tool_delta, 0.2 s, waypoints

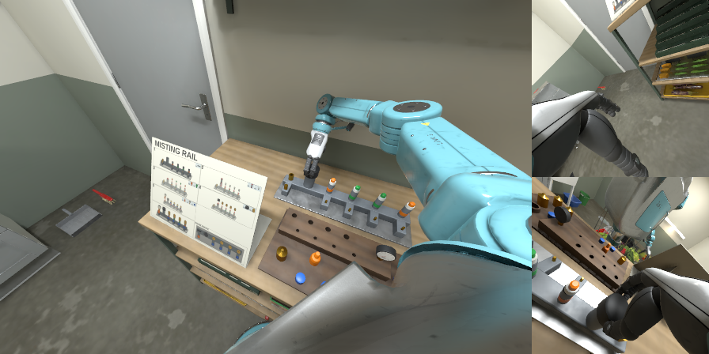R 177 457 493, 1 100 0, -51 1 -86, 46, tips 15 16 124, 24 77 125, 6 77 125. L -399 684 -189, 0 100 0, 50 0 -87, 96, tips 15 12 123, 21 -106 124, 4 -106 125. Base. Head -30 46. Camera 1438, 0 71 70, 100 0 0

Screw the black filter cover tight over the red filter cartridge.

R501500500499500559485t502526494i498485498m500485496 L500500500 B500500500
